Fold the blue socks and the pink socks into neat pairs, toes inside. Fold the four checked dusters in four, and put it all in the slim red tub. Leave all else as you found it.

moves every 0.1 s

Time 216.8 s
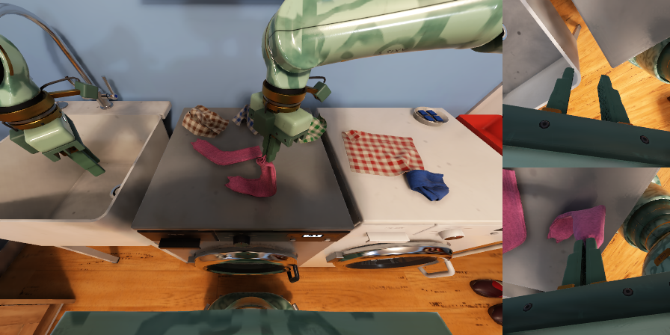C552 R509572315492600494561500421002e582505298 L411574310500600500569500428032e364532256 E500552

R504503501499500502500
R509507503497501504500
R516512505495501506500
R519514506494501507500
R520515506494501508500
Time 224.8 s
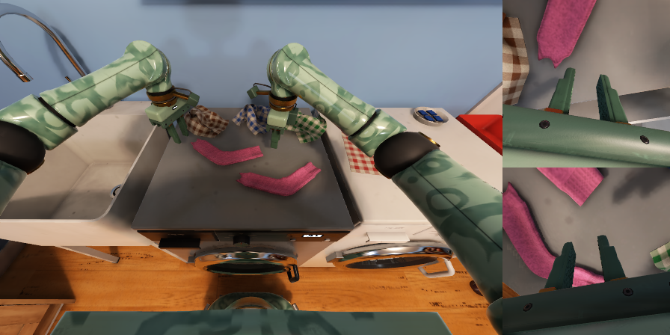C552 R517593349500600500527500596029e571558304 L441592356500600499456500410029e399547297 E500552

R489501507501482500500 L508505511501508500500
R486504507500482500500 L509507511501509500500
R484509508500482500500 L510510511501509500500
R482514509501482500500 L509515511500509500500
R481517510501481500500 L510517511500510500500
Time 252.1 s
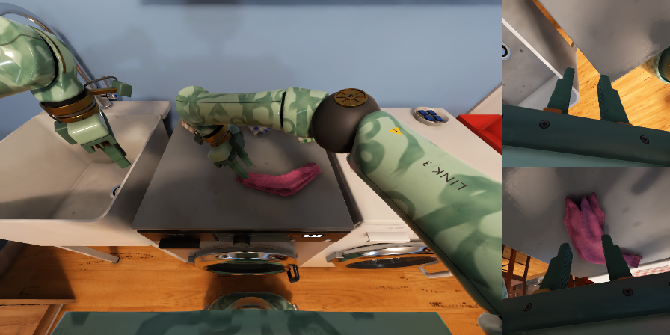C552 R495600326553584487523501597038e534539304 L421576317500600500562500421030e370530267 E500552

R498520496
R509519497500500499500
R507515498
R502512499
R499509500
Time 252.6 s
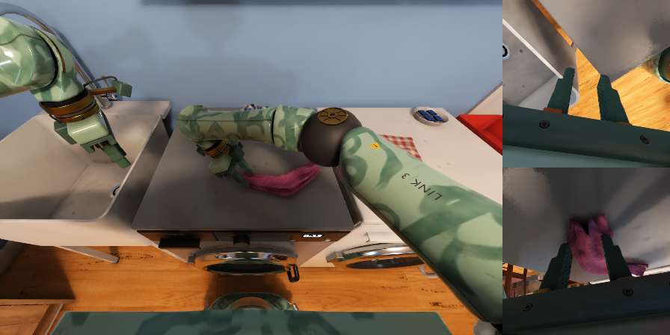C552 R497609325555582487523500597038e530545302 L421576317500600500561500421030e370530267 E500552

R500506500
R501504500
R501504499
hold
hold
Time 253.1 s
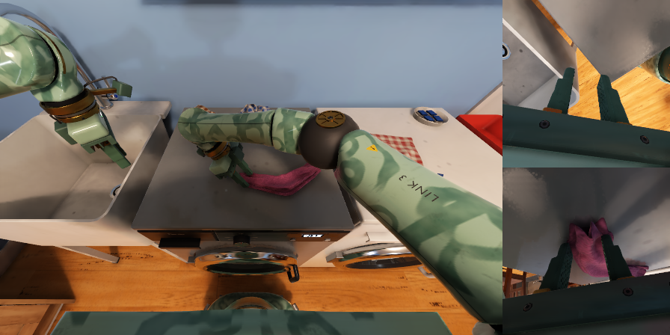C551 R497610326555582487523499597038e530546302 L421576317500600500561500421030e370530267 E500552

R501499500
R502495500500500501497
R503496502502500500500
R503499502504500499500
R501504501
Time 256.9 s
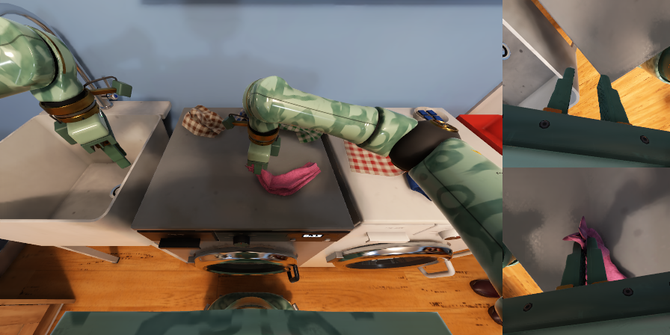C552 R504598325493600500515501599004e575553305 L421576317500600500561500421030e370530267 E500552

R509498498499495517500
R510499498498495517500
R509499498498495517500
R509500499499495517500
R509500499499495517500e521526478
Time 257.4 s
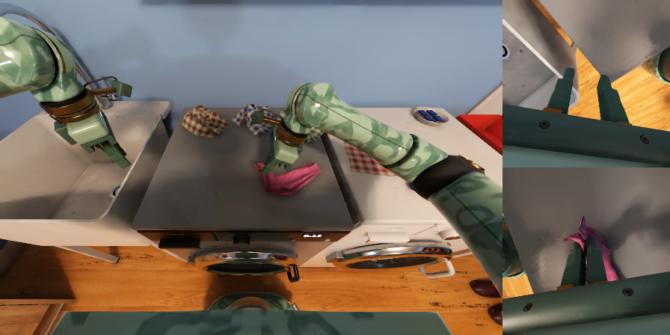C552 R508598324465594496506506600004e590565296 L421576317500600500561500421030e370530267 E500552

R509501498499495517500
R509503499500495517500
R510506499501494517500
R510507500502494517500
R509507500502494517500
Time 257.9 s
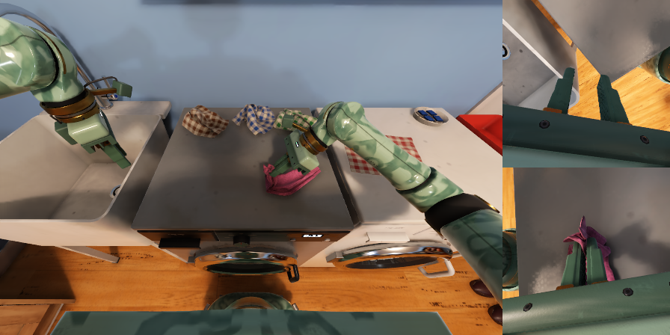C552 R514600324436576491493505600004e599578283 L421576317500600500561500421030e370530267 E500552

R508506500503495515500
R507505499502496513500
R505503500502497509500
R504502500501498506500
hold
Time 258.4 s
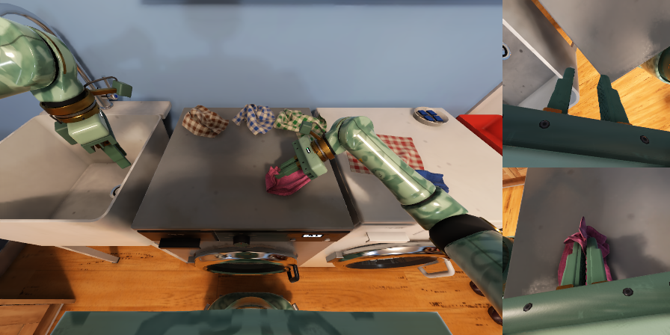C552 R516602324424564489487500599004e602584275 L421576317500600500562500421030e370530267 E500552

hold
hold
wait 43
R502501500
R505502500500500500510
R505502500500500500507
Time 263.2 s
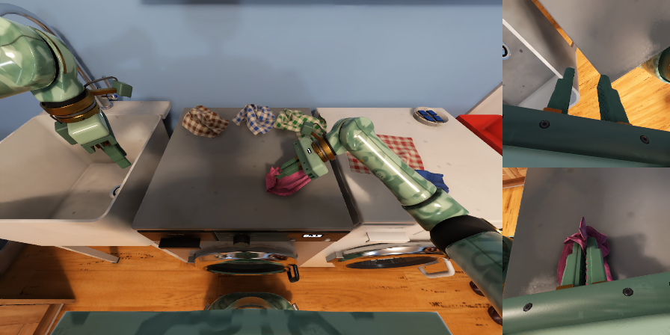C552 R517603324424564489487501599004e602584274 L421576317500600500561500421030e370530267 E500552

R503501500500500500515
hold
R501499499500499500505
R504497500
R508495501
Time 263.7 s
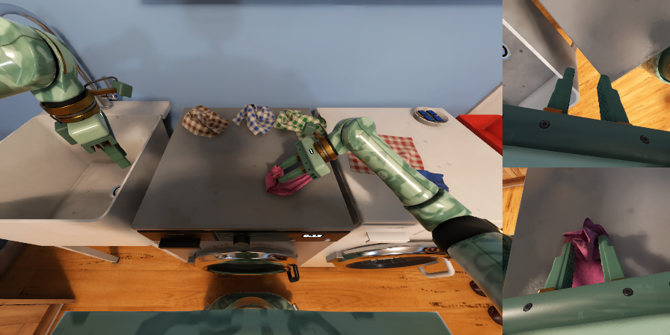C552 R519603324424564489486501599030e603584274 L421576317500600500561500421030e370530267 E500552

R512492501
R514490502501500500500
R516488503502499499500
R518486505504497497504
R522484508507494495500
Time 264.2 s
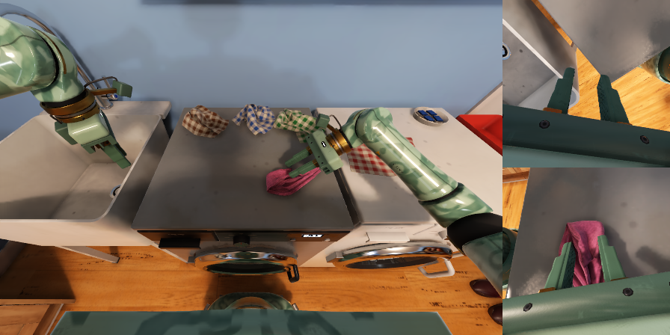C552 R526599326425565489485499599030e607579274 L421576317500600500561500421030e370530267 E500552

R524483510509492493504
R525483511510491491500
R523484510510492491500
R515489506507495494500
hold
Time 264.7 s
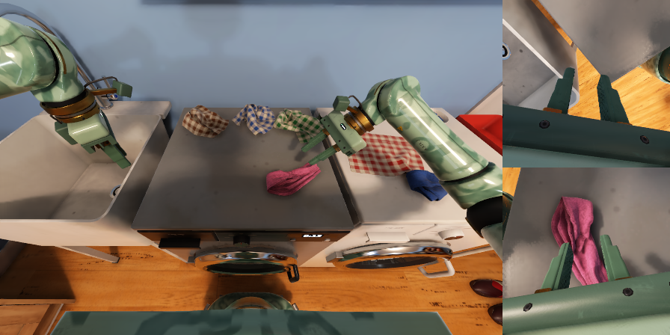C552 R538590331436576491470486594035e611570278 L421576317500600500561500421030e370530267 E500552

R501500499500499500500
hold
hold
R504503502499497499500
R510507506497492497500
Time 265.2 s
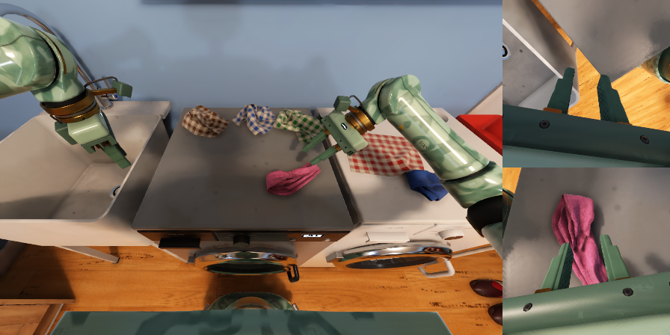C552 R539590331436577490469486594035e610570279 L421576317500600500561500421030e370530267 E500552

R515512509495488496500
R518515511494485495500
R520516511494484495500
R518515510495485495500
R509515504498491496500
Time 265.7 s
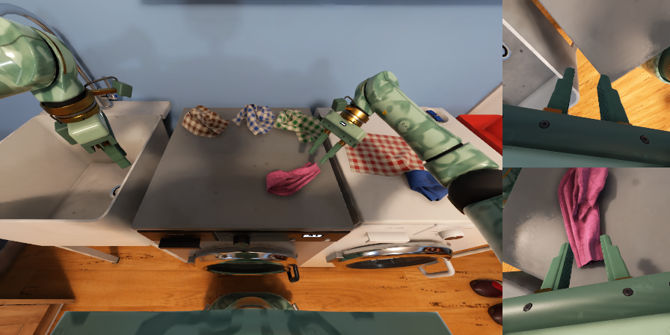C552 R549598337449579466444499583035e603564288 L421576317500600500561500421030e370530267 E500552

R498515498500497498500
R493515494
R493515494500500500500
R496514497
R499513499
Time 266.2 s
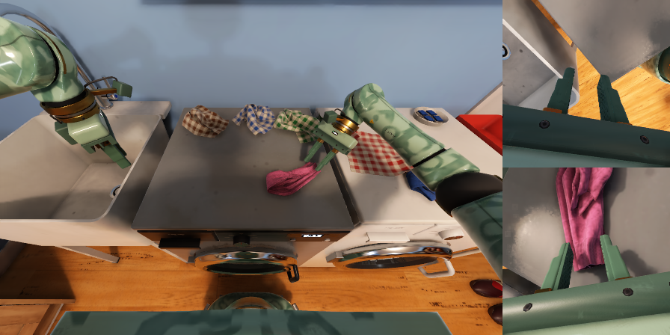C552 R547606335451579464441500581035e600569288 L421576317500600500561500421030e370530267 E500552

R500511500
R500509499
R500506499
R500504500
R500502500500500500497
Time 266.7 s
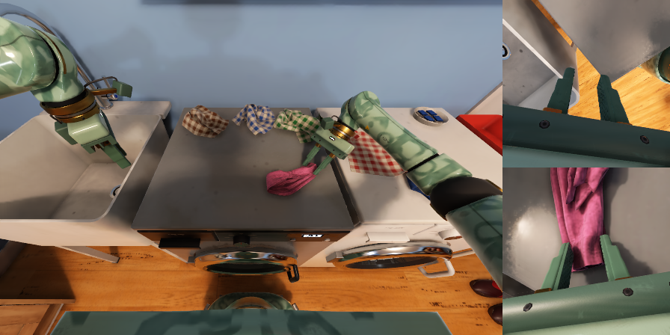C551 R547610335451579464441500581036e599571287 L421576317500600500561500421030e370530267 E500552

R500501500500500500508
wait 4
R501502499
R501504499
hold
hold
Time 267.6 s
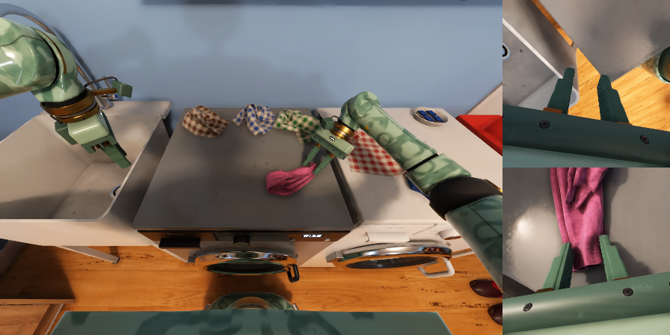C551 R547611335451579464441500581034e599571288 L421576317500600500561500421030e370530267 E500552

R500504500501500499490
R500503500501500499490
hold
R500503500500500500500
R501503499500500500491
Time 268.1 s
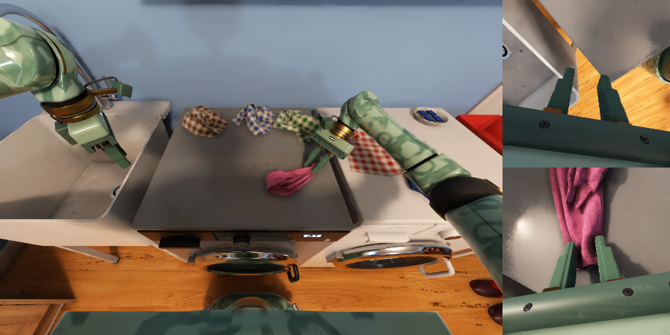C551 R547611335451579464441501581021e599571288 L421576317500600500561500421030e370530267 E500552

hold
hold
hold
R500503500500500499493
R500502500
hold
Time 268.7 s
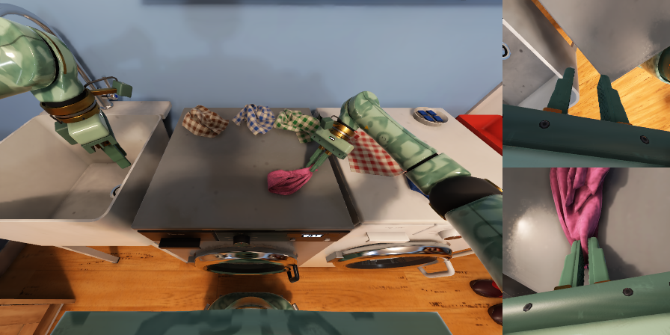C551 R547611335451579464441501581007e599571288 L421576317500600500561500421030e370530267 E500552

R500502499501500500500
hold
hold
hold
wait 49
R500497499502500496500e500502499
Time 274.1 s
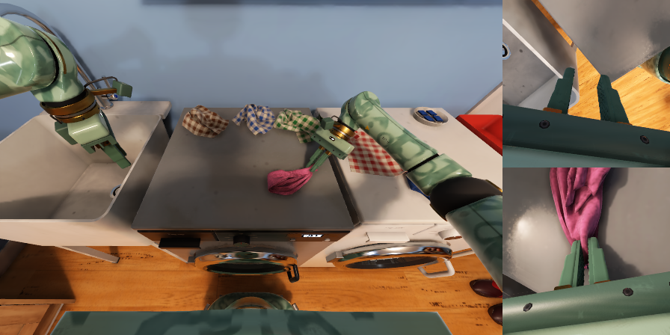C551 R547610335451580464441500581007e600571287 L421576317500600500561500421030e370530267 E500552

R499492498505500493500
R497485497508500490500
R497481496510500487495
R495482496510501486500
R494485496510501485500
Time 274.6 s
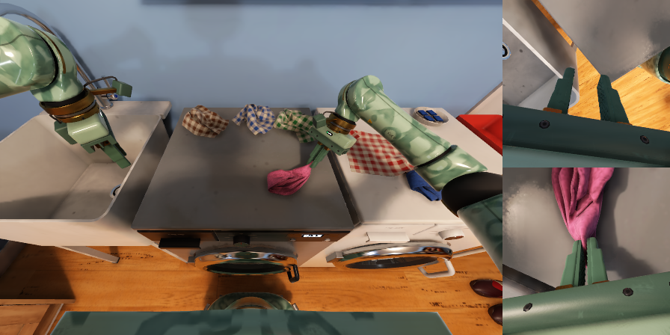C551 R545603334470593479442500582005e602567287 L421576317500600500562500421030e370530267 E500552

R493487496510502485500
R493488496510502486500
R493489495510502486500
R493490495509502486500
R492490495509502486500
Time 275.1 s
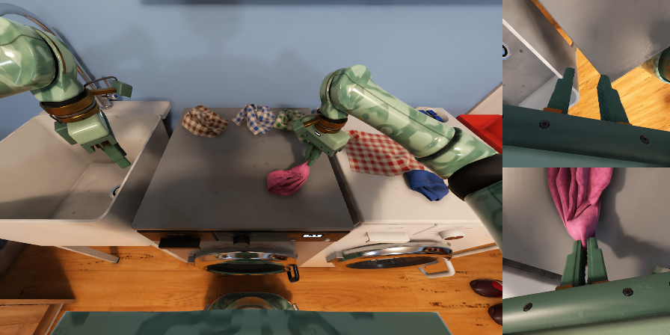C552 R541597332496600497445500584005e601559291 L421576317500600500561500421030e370530267 E500552

R492491495509502486500
R490493495508504486500
R489495494507506486500
R488497494506508485500
R488498494506508486500
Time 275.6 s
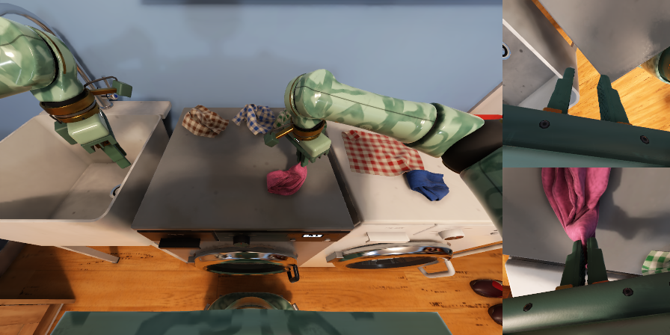C552 R535594329523597510453502588005e593548299 L421576317500600500561500421030e370530267 E500552

R487498494506509486500
R487498494506509486500
R487498494506509486500
R487499494505509486500
R486503494504509486500
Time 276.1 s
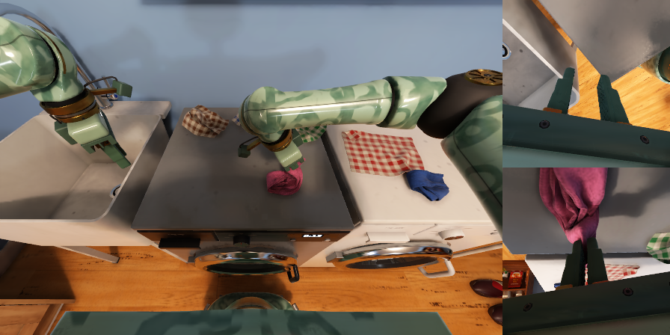C552 R529593326549586515469502595005e575534306 L421576317500600500561500421030e370530267 E500552

R485508494503510486500
R485511494503511486500
R484512494503510487500
R484512495503509488500
R484513495502508490500
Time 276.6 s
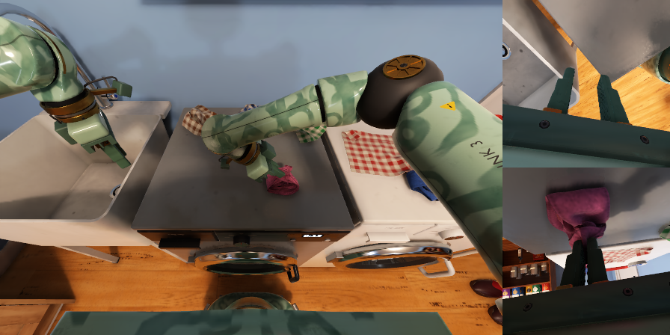C552 R520599324571570508487502599005e549530307 L421576317500600500562500421030e370530267 E500552

R486513496502506495500
R488512497
R492509498501501501500
R494506498501501501500
hold
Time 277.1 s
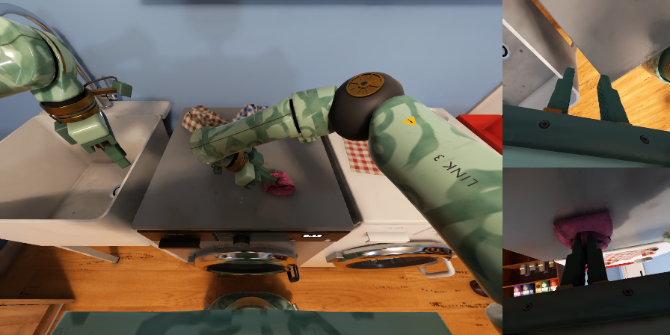C552 R515604323573568507491500600005e539534305 L421576317500600500561500421030e370530267 E500552

hold
R500500500500500500500
hold
R500500499
hold
R500499499500500500510
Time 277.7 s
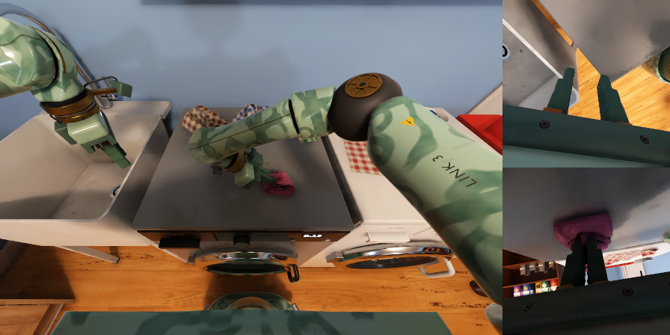C552 R515604323573568507491500600005e539534305 L421576317500600500561500421030e370530267 E500552

R500499500500500500506
R500500500
hold
hold
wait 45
R500499499500500500510
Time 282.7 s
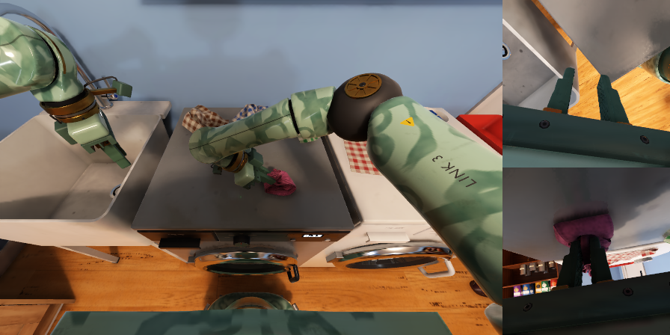C552 R515604323573568507491500600011e539534305 L421576317500600500561500421030e370530267 E500552

hold
hold
R499500500
R499500500500500500511
hold
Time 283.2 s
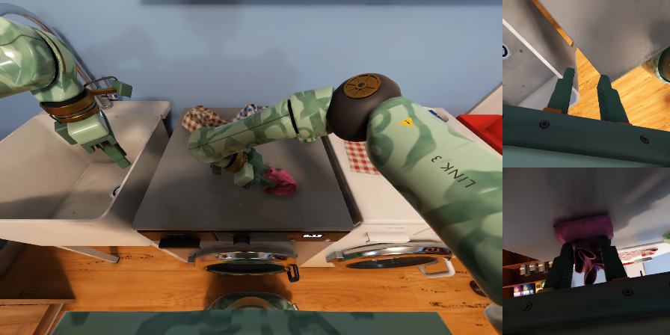C552 R515604323573568507491500600032e538534305 L421576317500600500561500421030e370530267 E500552

R499499499
R495494499
R490489498
R486486498
R486486498500500501503
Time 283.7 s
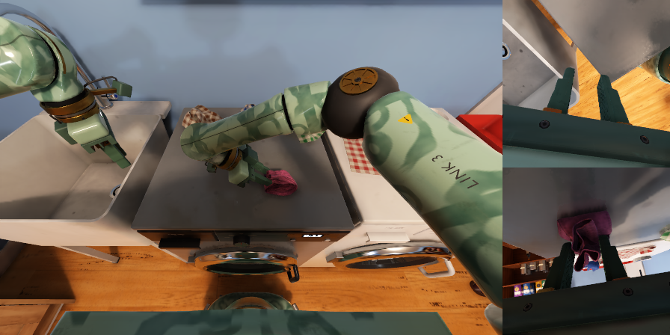C552 R511601322573568507491500600032e535531304 L421576317500600500562500421030e370530267 E500552

R488484498500501506500
R491483498500502511500
R493482499500502515500
R494482499500502517500
R494481499500503518500
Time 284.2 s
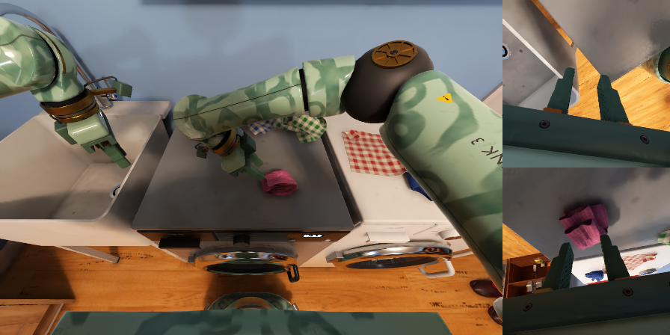C552 R506592322557582505494498600035e542525305 L421576317500600500561500421030e370530267 E500552

R495481499500503518500e533497505
R504483498501506516500e537498504
R515486498501509514500e543497502
R526488499502511511500e547495499
R533489500502513510500e549496496
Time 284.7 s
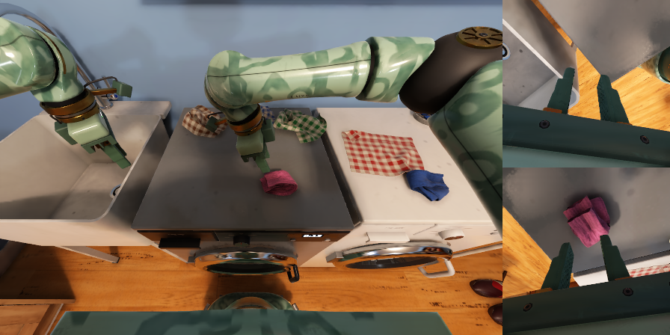C552 R510584321533594502507496600035e563523307 L421576317500600500561500421030e370530267 E500552

R535489499502514509500e550499493
R536489499501515509500e550498489
R536489499501515509500e548499486
R536489499502514509500
R536489499502514509500
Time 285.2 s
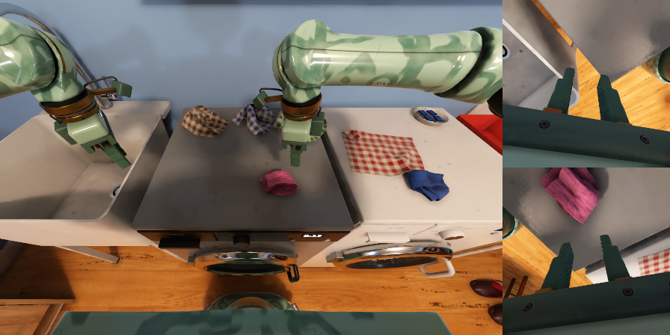C552 R529578321516599499534496594035e590522300 L421576317500600500561500421030e370530267 E500552

R536489499501514509500
R535489499501514509500
R532490500502513509500
R521494500501508505500
R508498499500503502500
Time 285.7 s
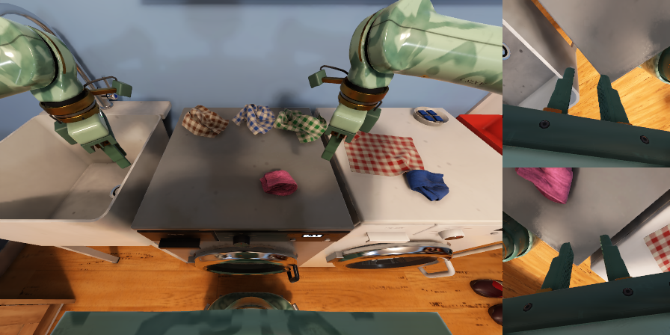C551 R546573321500600500555500584035e610524288 L421576317500600500561500421030e369530267 E500552

hold
R499500500500500499500
hold
L501500501
L505503508501497499500
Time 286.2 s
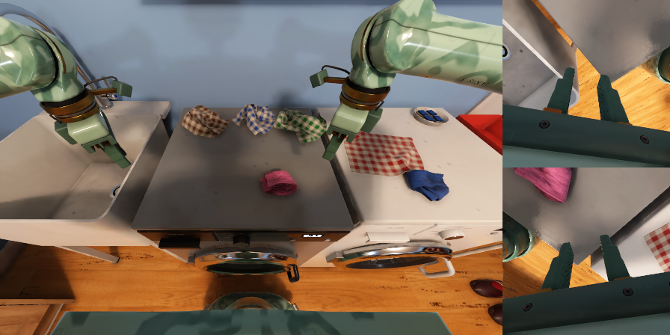C551 R546573321500600500555500584035e610524287 L421576318500600500561500421030e370530267 E500552

L510507517502493498500
L516511527504490497500
L520514534505488497500
L522515537506486497500
L522516538506486497500
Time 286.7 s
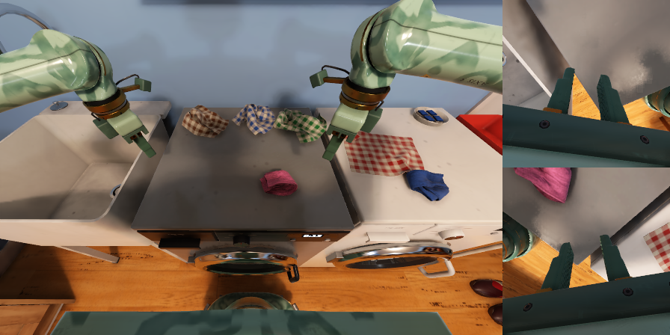C552 R546573321500600500555500584035e610524287 L429582332503600507575502434030e376532278 E500552

L521515538506486497500
L521515538507486497500
L522515537507486497500
L522516537506486496500
L522516538506486496500
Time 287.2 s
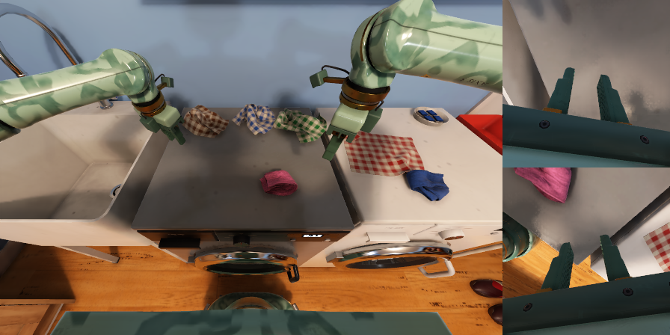C552 R546573321500600500555500584035e610524287 L441591352506598518589503455030e388537290 E500552

L521515538507486497500
L522515538507486497500
L521514537507486497500
L519513533506488497500
L516511528505490497500
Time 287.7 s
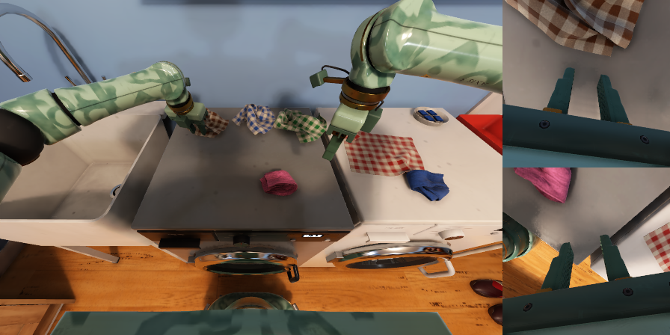C552 R546574321500600500555500584035e610524287 L452598372505595530598501479030e403543300 E500552

L512508520504492498500
L508505513503494499500
L504502506
hold
L500499500
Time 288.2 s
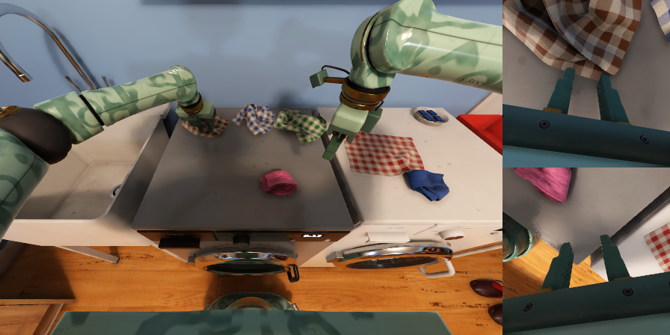C552 R546574321500600500555500584035e610524287 L456601378504594534599500487030e409545302 E500552

hold
L500500500
L500505503
L499510506
L499515508
L499517509
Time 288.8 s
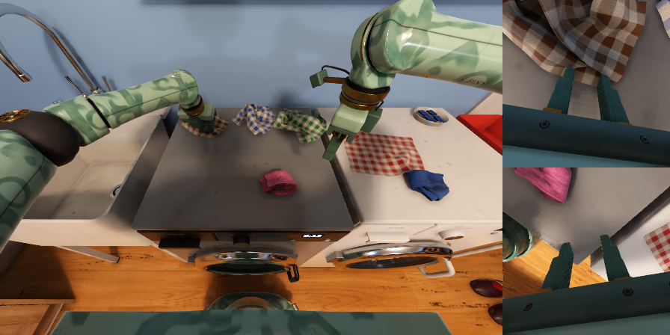C552 R546574321500600500555500584035e610524287 L455605381504594534599500487030e412547303 E500552

L499513506
L499507502
L500504499
L500504499
L500505499
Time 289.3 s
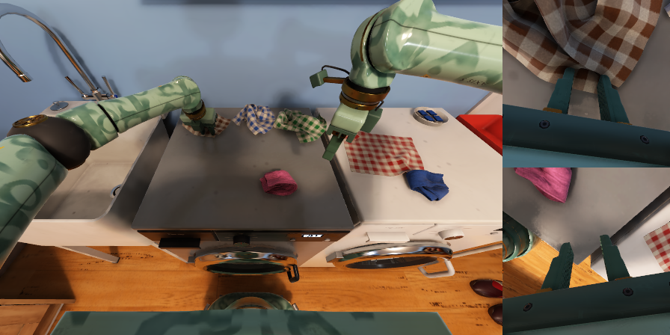C551 R546573321500600500555500584035e610524288 L455609383504594534599500487030e414549303 E500552

hold
hold
L500505499500500500490
L500505499500500500490
hold
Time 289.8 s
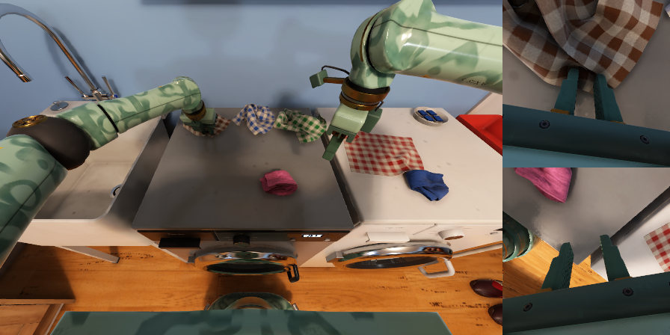C551 R546574321500600500555500584035e610524288 L455609383504594535599501487021e414549303 E500552

L500505499499500499500
L500504499499500499493
hold
L501503499499500500494
hold
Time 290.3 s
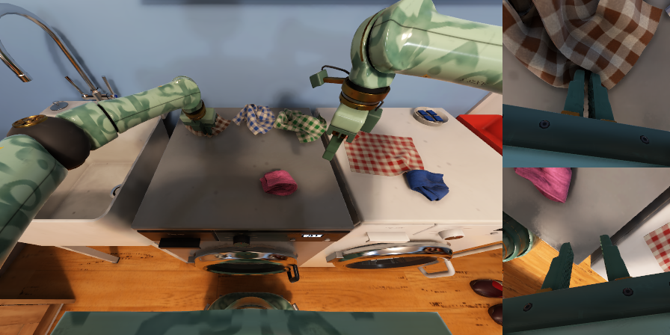C551 R546573321500600500555500584035e610524288 L455609383504594534599500487007e414549303 E500552

hold
hold
L500502499500500500495
hold
hold
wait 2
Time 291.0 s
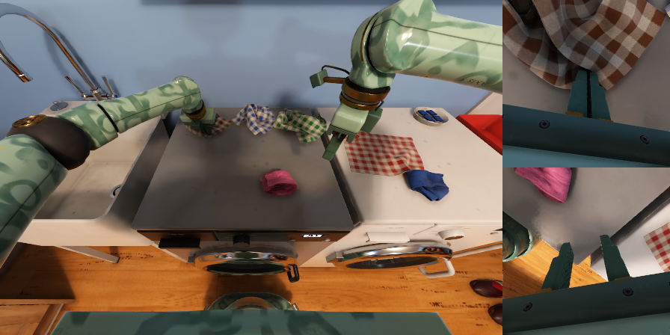C551 R546573321500600500555500584035e610524288 L455609383504594534599500487002e414549303 E500552

L499497493
L498492486
L496487479500501500500
L496485473499503500500
L495489470499506500500
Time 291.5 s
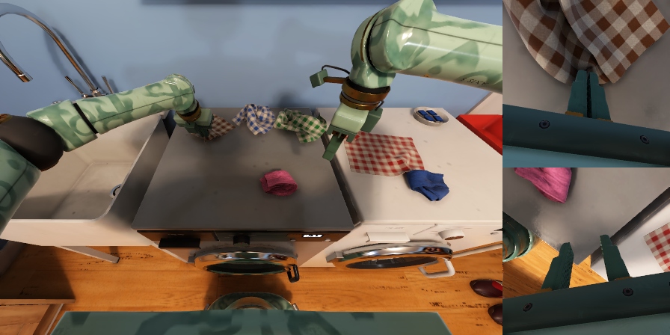C552 R546573321500600500555500584035e610524287 L454604373505594534599500484002e405547300 E500552

L494495468500509500500
L493499467500511500500
L493500467499512500500
L493500467499512500500
L493499468499512500500e476496482
